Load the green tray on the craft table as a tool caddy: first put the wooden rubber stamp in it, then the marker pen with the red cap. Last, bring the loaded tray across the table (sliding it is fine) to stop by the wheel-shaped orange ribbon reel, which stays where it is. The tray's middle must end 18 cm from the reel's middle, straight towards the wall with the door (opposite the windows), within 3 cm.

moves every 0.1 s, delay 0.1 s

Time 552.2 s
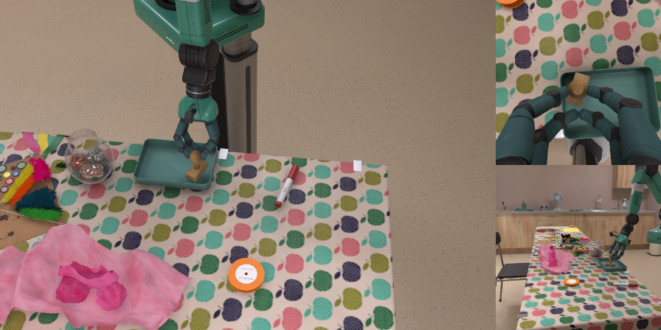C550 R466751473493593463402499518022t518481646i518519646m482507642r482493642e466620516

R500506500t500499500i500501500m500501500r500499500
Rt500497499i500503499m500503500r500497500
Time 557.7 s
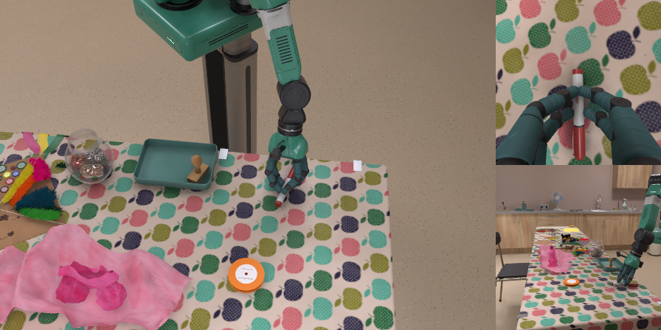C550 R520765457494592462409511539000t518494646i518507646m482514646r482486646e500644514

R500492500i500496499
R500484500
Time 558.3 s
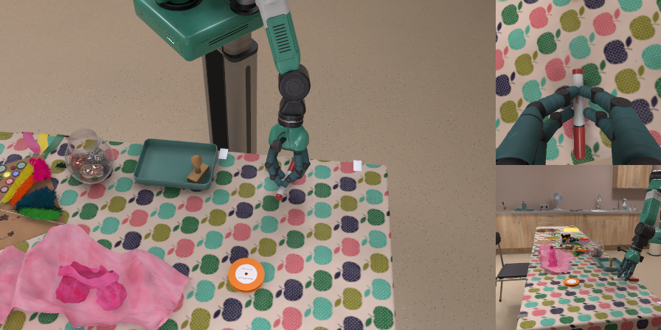C550 R520757456495592462409511539000t518494646i518507646m482514646r482486646e499638516

hold
hold
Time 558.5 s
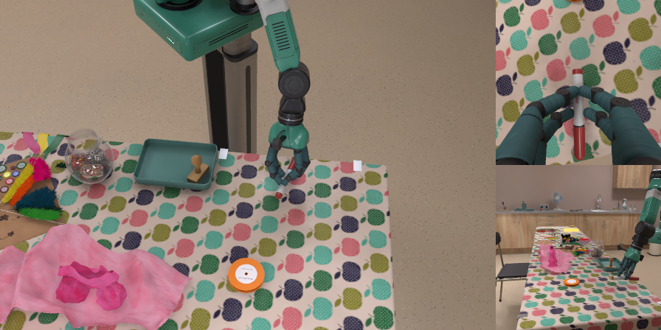C550 R520757457494592462408511539000t518494646i518507646m482514646r482486646e498637516

R490491503500502500500
R479483506500505500500
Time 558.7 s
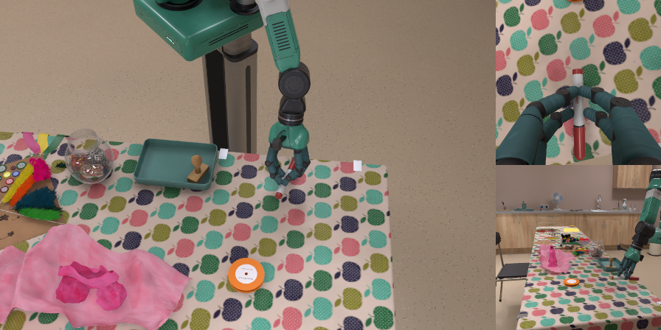C550 R520757457494592462409511539000t518494646i518507646m482514646r482486646e498637516

R465476509500508500500
R456476512500511500500
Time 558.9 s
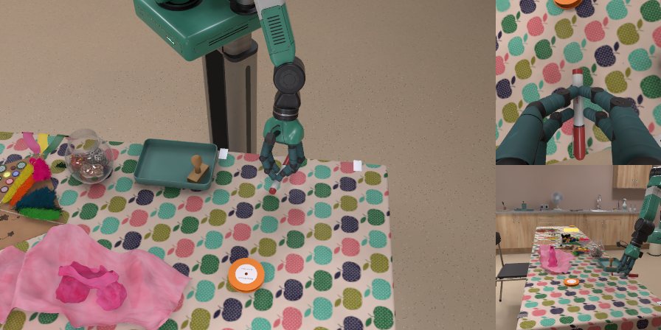C550 R517753458493592462410511541000t518494646i518507646m482514646r482486646e496634517

R450477513500512500500
R448479514500513500500
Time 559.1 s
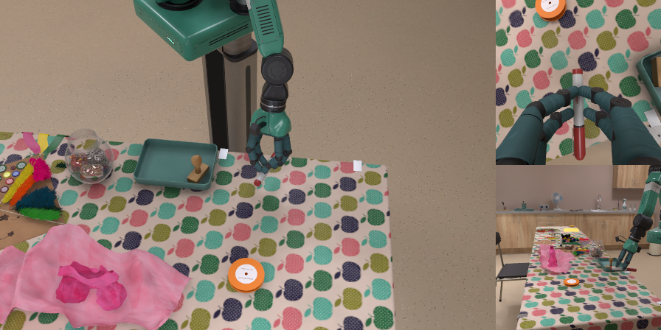C550 R506747460490592463414511550000t518494646i518507646m482514646r482486646e491628519

R447482514500514501500
R446484514500515501500
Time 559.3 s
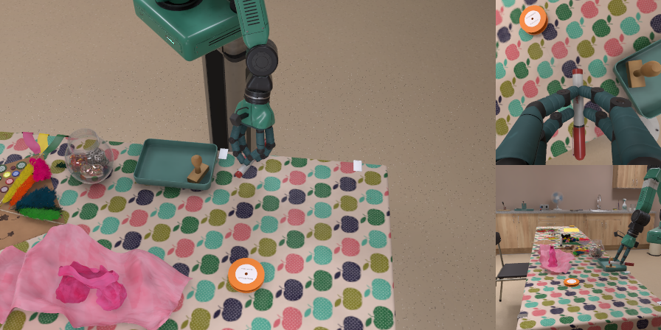C550 R498744462488592463417511555000t518494646i518507646m482514646r482486646e486623521

R446487514501515501500
R445490515501515500500t500502499i500497498
